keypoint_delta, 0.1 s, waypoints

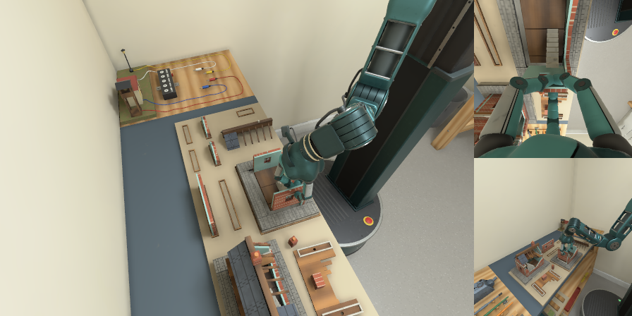R 126 582 342, -1 100 0, 98 1 -21, 4, tips 0 -6 149, 5 3 151, -17 10 152. Base. Camera 705, -3 80 60, 100 4 0

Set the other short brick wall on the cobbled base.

R501506503483500496512500490t500517488i472484475m532482477 B500500500
